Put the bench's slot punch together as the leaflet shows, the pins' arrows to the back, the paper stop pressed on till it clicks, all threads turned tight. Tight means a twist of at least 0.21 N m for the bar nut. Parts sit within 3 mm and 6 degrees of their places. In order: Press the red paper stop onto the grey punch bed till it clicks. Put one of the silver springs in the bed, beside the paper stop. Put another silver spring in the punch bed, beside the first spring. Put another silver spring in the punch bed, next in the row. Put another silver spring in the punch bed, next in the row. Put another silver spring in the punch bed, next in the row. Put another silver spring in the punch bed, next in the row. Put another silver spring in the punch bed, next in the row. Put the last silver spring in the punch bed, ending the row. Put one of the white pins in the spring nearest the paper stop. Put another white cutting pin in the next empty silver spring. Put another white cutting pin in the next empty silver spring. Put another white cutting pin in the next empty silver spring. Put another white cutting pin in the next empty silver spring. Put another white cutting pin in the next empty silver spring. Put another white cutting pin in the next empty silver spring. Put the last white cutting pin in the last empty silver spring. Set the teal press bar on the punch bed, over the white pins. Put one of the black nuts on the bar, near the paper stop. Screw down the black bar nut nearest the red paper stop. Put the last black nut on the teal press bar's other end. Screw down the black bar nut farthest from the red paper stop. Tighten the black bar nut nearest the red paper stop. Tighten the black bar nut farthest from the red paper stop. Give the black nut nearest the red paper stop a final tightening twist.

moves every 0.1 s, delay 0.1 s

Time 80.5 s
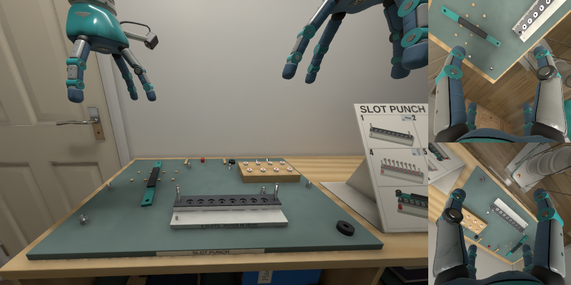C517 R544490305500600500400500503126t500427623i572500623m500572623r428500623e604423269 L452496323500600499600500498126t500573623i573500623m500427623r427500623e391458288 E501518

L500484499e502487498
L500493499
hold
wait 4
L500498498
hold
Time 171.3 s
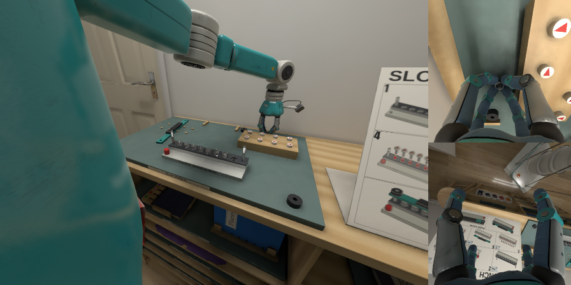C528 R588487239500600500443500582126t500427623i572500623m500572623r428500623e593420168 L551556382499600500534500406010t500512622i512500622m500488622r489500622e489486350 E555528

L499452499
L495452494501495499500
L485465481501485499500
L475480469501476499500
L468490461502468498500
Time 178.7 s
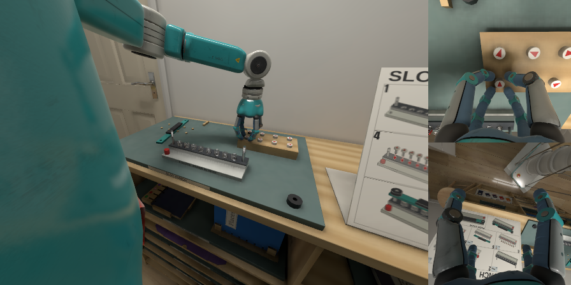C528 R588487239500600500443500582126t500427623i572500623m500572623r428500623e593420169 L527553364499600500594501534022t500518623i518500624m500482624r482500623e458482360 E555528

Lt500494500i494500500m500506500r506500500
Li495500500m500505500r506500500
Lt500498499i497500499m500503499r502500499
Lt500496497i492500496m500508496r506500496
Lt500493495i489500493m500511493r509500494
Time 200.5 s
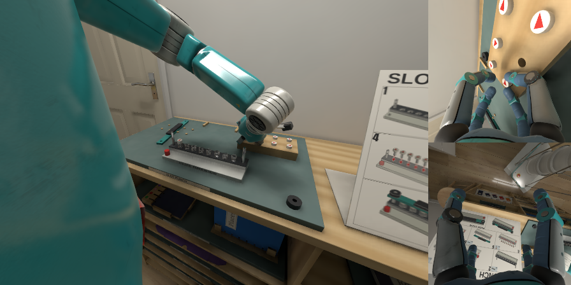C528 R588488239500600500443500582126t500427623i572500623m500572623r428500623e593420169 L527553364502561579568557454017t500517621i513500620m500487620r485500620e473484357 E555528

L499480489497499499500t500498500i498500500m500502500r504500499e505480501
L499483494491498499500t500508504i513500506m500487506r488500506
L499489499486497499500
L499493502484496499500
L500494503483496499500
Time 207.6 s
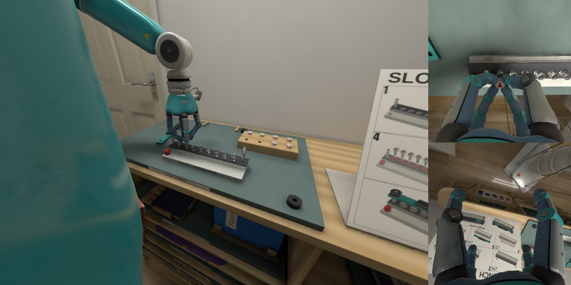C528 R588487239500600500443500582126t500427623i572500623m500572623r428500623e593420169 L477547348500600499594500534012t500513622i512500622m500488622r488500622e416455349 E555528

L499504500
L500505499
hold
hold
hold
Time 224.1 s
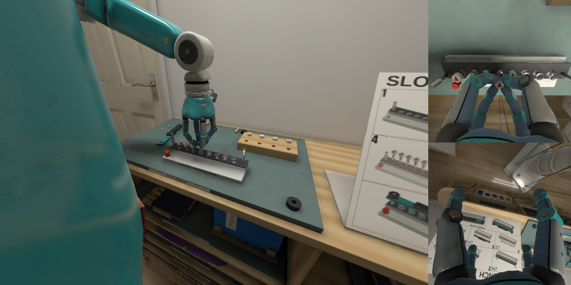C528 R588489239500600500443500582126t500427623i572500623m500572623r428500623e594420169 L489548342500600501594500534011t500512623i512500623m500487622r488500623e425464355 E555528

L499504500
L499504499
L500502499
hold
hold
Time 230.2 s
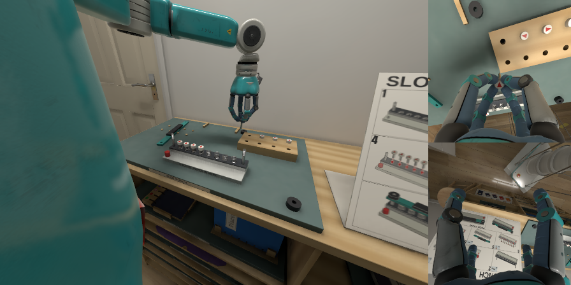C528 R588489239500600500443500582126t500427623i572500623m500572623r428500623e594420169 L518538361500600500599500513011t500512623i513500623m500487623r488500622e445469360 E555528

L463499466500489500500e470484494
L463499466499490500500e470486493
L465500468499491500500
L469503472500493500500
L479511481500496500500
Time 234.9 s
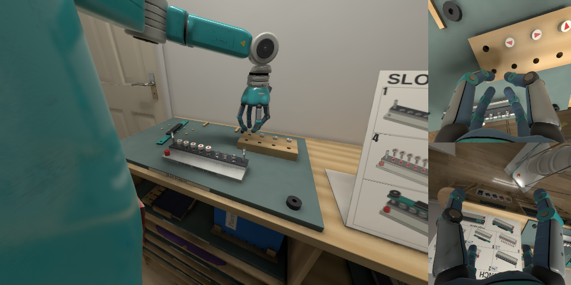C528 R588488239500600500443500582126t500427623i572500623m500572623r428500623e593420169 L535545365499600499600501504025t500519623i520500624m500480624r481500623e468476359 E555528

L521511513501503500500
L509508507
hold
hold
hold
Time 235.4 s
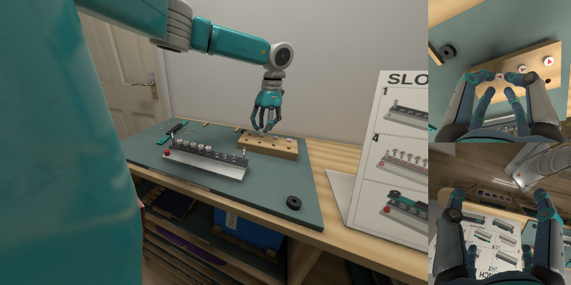C528 R588488239500600500443500582126t500427623i572500623m500572623r428500623e593420169 L543549370498600499600502500025t500519623i520500624m500480624r481500623e474479357 E555528

L499506500
L499513500501501499500
L499515499
L499511499
L499506499
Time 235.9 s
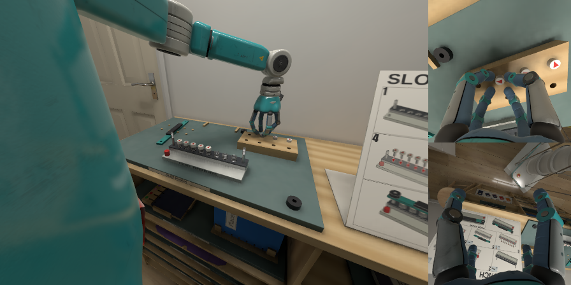C528 R588488239500600500443500582126t500427623i572500623m500572623r428500623e593420169 L543553370499600500600501499025t500519623i520500624m500480624r481500623e474481357 E555528

hold
hold
hold
Lt500496501i494500500m500506500r507500501
Lr509500501
Lt500495500r505500500
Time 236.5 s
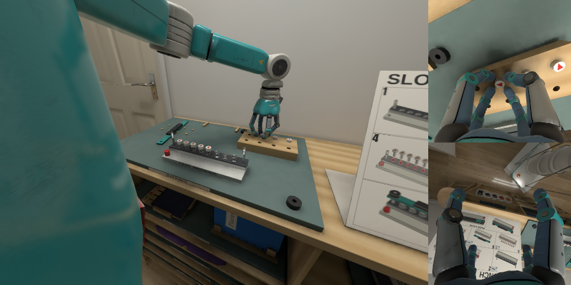C528 R588488239500600500443500582126t500427623i572500623m500572623r428500623e594420169 L543555371499600500600501499022t500517623i518500624m500481624r483500623e475482357 E555528

Lt500494499i494500499m500507499r505500499
Lt500497499i495500498m500505498r505500498
Lt500495497i491500495m500508495r510500495
Lt500494496i490500494m500510494r512500494
Li490500495m500508496r511500495
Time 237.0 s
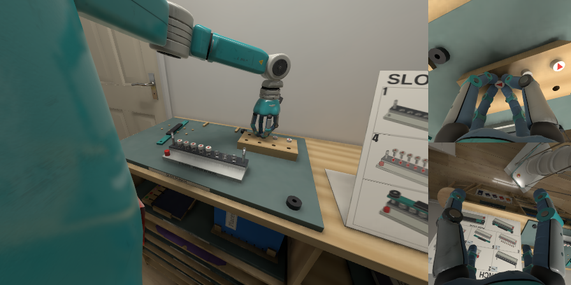C528 R588488239500600500443500582126t500427623i572500623m500572623r428500623e593420169 L543555370499600500600501499012t500513623i513500623m500487623r487500623e475482357 E555528

L499495500i491500496
L499487500
L500474500
L500460499
L492459493500506500500
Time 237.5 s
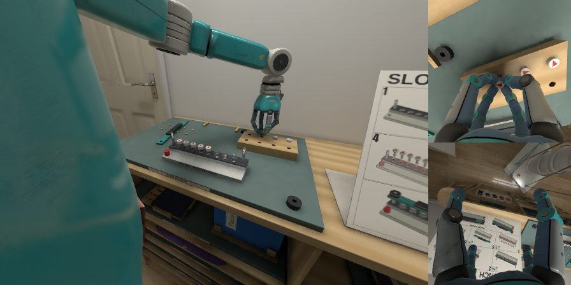C528 R588488239500600500443500582126t500427623i572500623m500572623r428500623e593420169 L543548370499600500600501499011t500513622i513500623m500488622r488500623e473477357 E555528

L478471483500516500500
L466486474500526500500
L461494470500532500500
L460497468500536500500
L459499468500538500500
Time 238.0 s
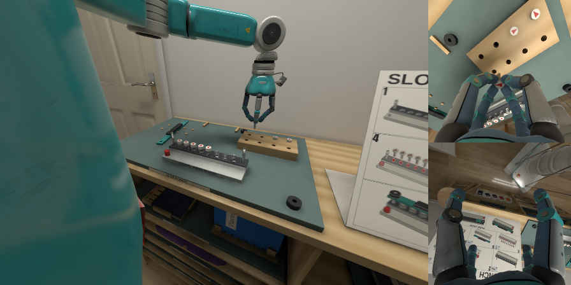C528 R588488239500600500443500582126t500427623i572500623m500572623r428500623e594420169 L528537359500600501591500459011t500513622i513500623m500488622r488500623e455470360 E555528

L459499469500538500500
L460499469500537501500e469486497
L461500469500533501500
L463500470500528500500
L470506477499520500500
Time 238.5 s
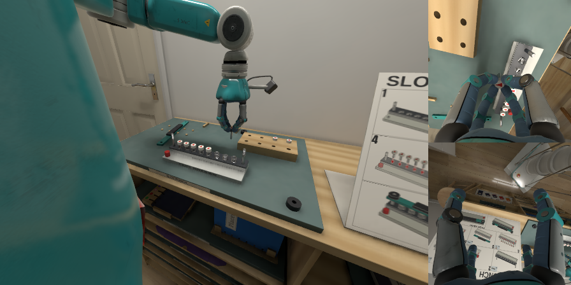C528 R588489239500600500443500582126t500427623i572500623m500572623r428500623e594420169 L509538344500600501551501414011t500513622i513500623m500488622r488500623e441465359 E555528

L483514487499510500500
L493515495500503501500
L499508499500501501500
hold
hold
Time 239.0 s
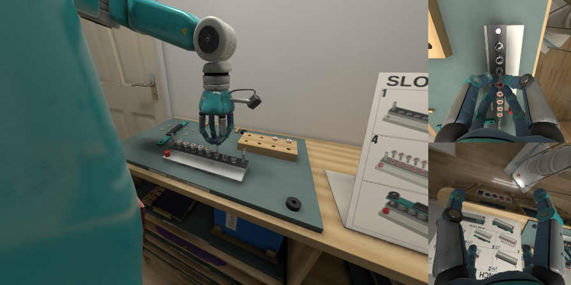C528 R588489239500600500443500582126t500427623i572500623m500572623r428500623e594420169 L501543337500600500533500406011t500513622i513500623m500488622r488500623e435466358 E555528

hold
L499504500
L499509500500501500500
L499511499
L500510499
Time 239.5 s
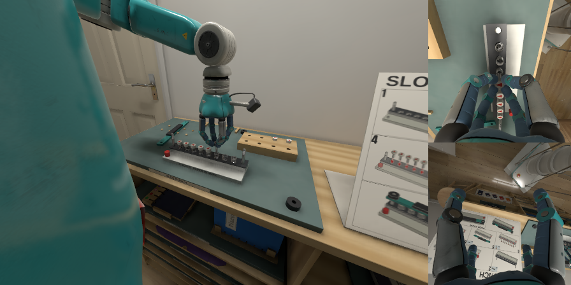C528 R588489239500600500443500582126t500427623i572500623m500572623r428500623e594420169 L500546338500600500532500405011t500513622i513500623m500488622r488500623e436468358 E555528

L500507499t500495498r511501494
L499505500
L499504500
L499504500
L499503499
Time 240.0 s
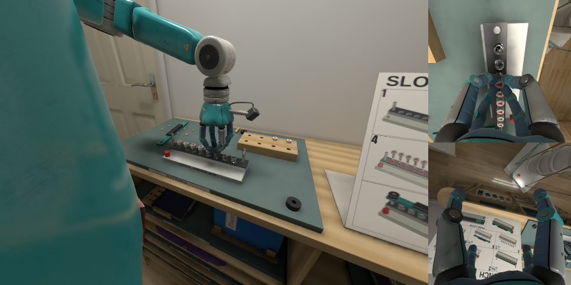C528 R588489239500600500443500582126t500427623i572500623m500572623r428500623e594420169 L501550337500600500532500405011t500513622i513500623m500488622r488500623e437470359 E555528

hold
hold
L500498500
Lt500496498i493501497m500505498r508501496
Lt500499499i497500499m500502499r503500499
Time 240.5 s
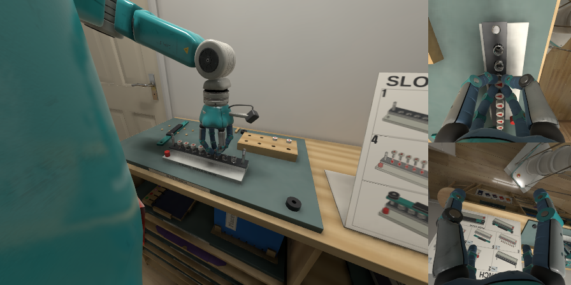C528 R588489239500600500443500582126t500427623i572500623m500572623r428500623e594420169 L501551337500600500532500405011t500513623i513500623m500488622r488500623e437470359 E555528

Lt500501500i501500500m500499500r499500500
Lt500502500i502500500m500498500r498500500
Lt500503500i503500500m500497500r497500500
Lt500504500i504500500m500496500r496500500
Lt500504500i505500500m500495500r495500500
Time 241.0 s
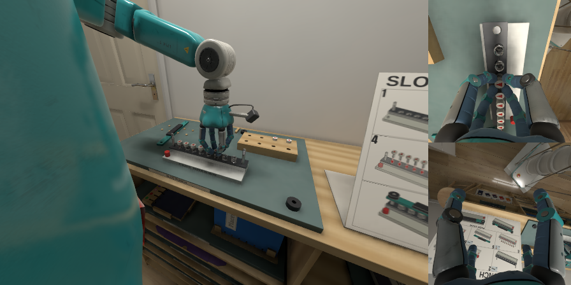C528 R588489239500600500443500582126t500427623i572500623m500572623r428500623e594420169 L501551337500600500532500405017t500516623i515500623m500485623r486500623e437470359 E555528

hold
Lr497500500
hold
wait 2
L499497499
L500490500t500501500
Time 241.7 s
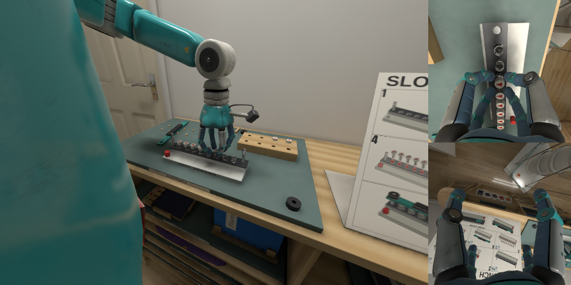C528 R588489239500600500443500582126t500427623i572500623m500572623r428500623e594420169 L500551337500600500532500405025t500519623i520500623m500481623r481500623e437470359 E555528

L503484502
L517485509
L533490518
L543495523
L547498525500499500500e539508504
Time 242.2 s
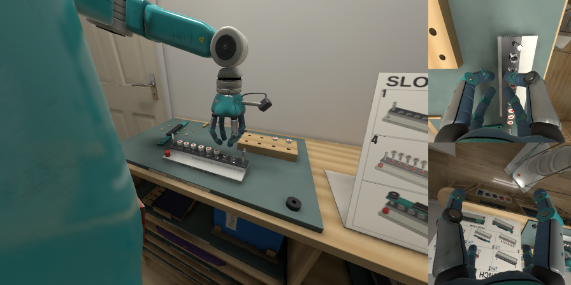C528 R588489239500600500443500582126t500427623i572500623m500572623r428500623e594420169 L513545344500600500532500405026t500520623i520500623m500481623r481500623e445471360 E555528

L548498525e542510501
L547498524e540510499
L546499525500499500500
L546499525
L546498524
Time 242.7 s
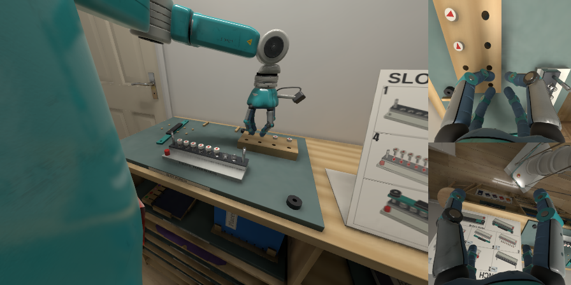C528 R588488239500600500443500582126t500427623i572500623m500572623r428500623e593420169 L538544358499600499534499406026t500520623i520500623m500481623r481500623e468475359 E555528

L542500522
L530505517
L518510511
L507508505
hold
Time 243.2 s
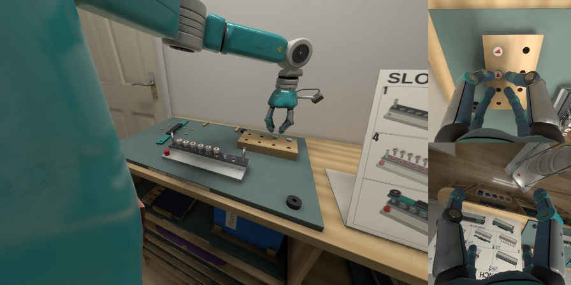C528 R588488239500600500443500582126t500427623i572500623m500572623r428500623e593420169 L553548366499600499534500406026t500520623i520500623m500481623r481500623e483479354 E555528

L499499500
hold
L499500500
L499506500
L499512500
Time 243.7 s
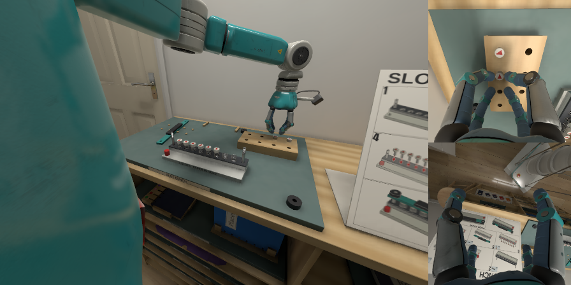C528 R588488239500600500443500582126t500427623i572500623m500572623r428500623e593420169 L553549366500600500534500406026t500520623i520500623m500481623r481500623e483480354 E555528

L500514499500500501500
L500512499
L499506499
hold
hold
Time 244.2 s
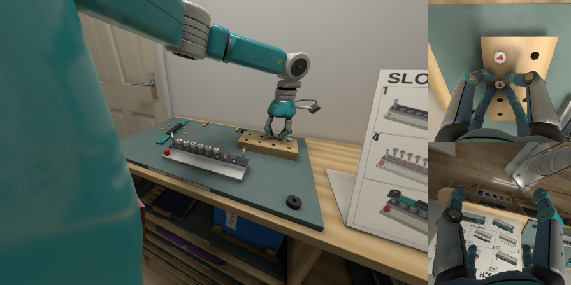C528 R588488239500600500443500582126t500427623i572500623m500572623r428500623e593420169 L553555366499600500534500406026t500520623i520500623m500481623r481500623e485483353 E555528

hold
Lt500497500i496500500m500503500r504500500
Lt500490500i490500500m500509500
Li495500500m500504500r505500500
L499500500t500496500i494500500m500505500r505500500
Lt500501500i495500500m500501500r505500500
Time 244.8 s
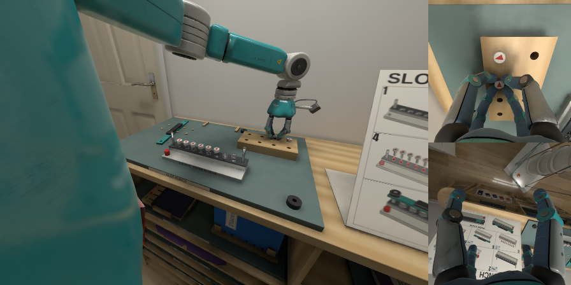C528 R588488239500600500443500582126t500427623i572500623m500572623r428500623e593420169 L553554366499600500534500406013t500512623i515500623m500485623r485500623e485483353 E555528

Lt500499499i498500499m500502499r501500499
Lt500494498i495500497m500506497r505500497
Lt500492496i490500494m500511494r509500494
L499498499t500493497m500510495r509500495
L499491499r508500496
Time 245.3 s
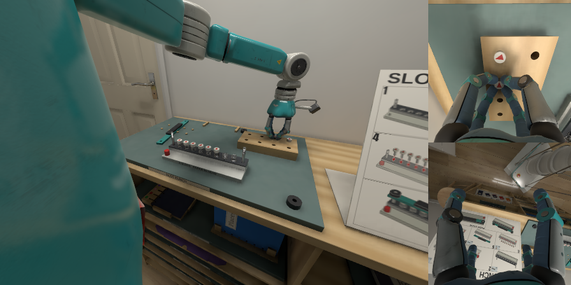C528 R588488239500600500443500582126t500427623i572500623m500572623r428500623e593420169 L553555366499600500534500406011t500511622i512500622m500487622r487500622e485483353 E555528

L499480499i492500496
L498466498500497500500
L494458496499493500500
L479469486499482500500
L464486477500471500500
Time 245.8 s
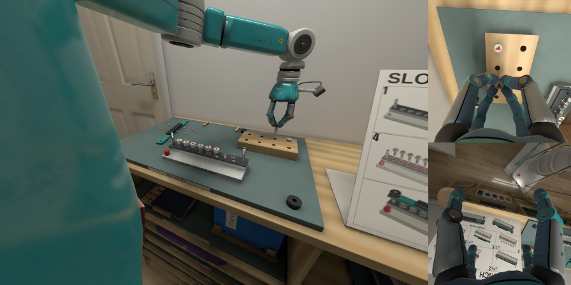C528 R588488239500600500443500582126t500427623i572500623m500572623r428500623e593420169 L549540363499600499546500411011t500511623i512500622m500487622r487500622e478475356 E555528

L458496473500463500500
L459498473499458499500
L460499473499455500500
L461499474499455500500
L461499474499455500500
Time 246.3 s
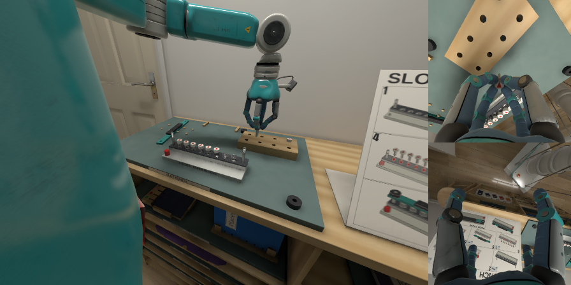C528 R588488239500600500443500582126t500427623i572500623m500572623r428500623e593420169 L528539349500600499595500468011t500511623i512500622m500487622r487500622e457471360 E555528

L461498474500457500500
L460499473500461500500
L462500475499467500500e472490497
L472506481499478501500e483494498
L483511488499489501500
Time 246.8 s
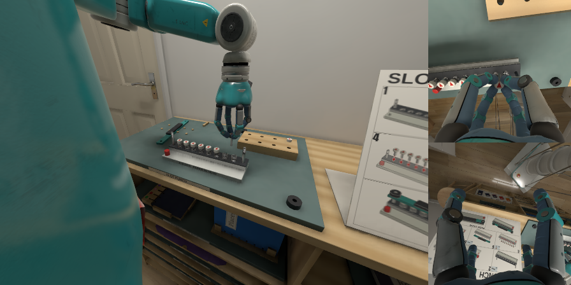C528 R588488239500600500443500582126t500427623i572500623m500572623r428500623e594420169 L508540336500600499595500530011t500511623i512500622m500487622r487500622e443467360 E555528

L493508495499495500500t500493496i493499496r507499497
L498502499
L499499500500500500500
hold
L500500500i493499497m500510495r507499497
L500504500
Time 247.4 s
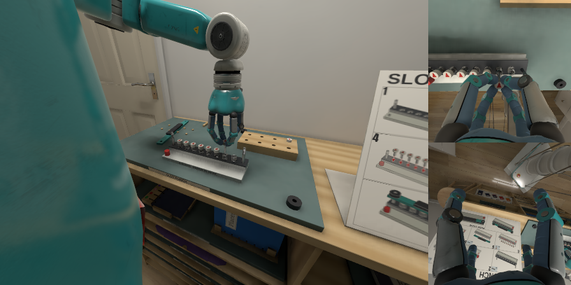C528 R588488239500600500443500582126t500427623i572500623m500572623r428500623e593420169 L506542335500600499594500534011t500511622i512500622m500487623r487500622e441468359 E555528

L500509500
L499511500i493499497r507499497
L500510500i493499497r507499497
L500507500i493499497r507499497
L499505499i493499497r507499497
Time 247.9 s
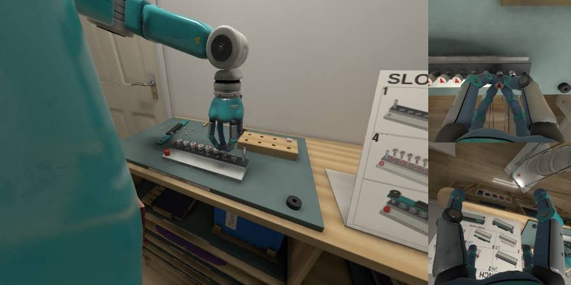C528 R588488239500600500443500582126t500427623i572500623m500572623r428500623e593420169 L507548335500600498594500534011t500511622i512500622m500487622r487500622e442471360 E555528

L499504499i493498497r507498496
L499504500i493498497r507498496
L500502500i493498497r507498497
Li493498497r507498497
Li493498497r507498497
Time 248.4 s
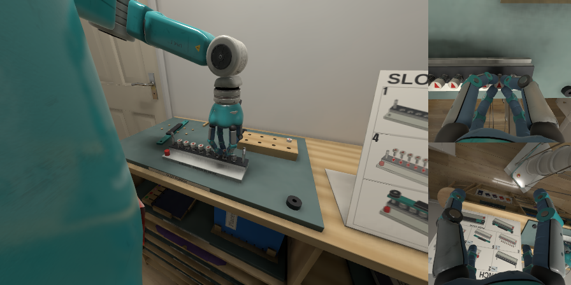C528 R588488239500600500443500582126t500427623i572500623m500572623r428500623e593420169 L507550335500600498594500534011t500511622i512500623m500487622r487500622e443472360 E555528

L499499500i493498497r507498497
Lt500495497i495499497m500508496r505499497
Lt500498499i498500499m500503499r502500499
Lt500501500i501500500m500499500r499500500
Lt500502500i502500500m500498500r498500500
Lt500503500i503500500m500497500r497500500
Lt500504500i504500500m500496500r496500500
Lt500505500i505500500m500496500r496500500
Lt500504500
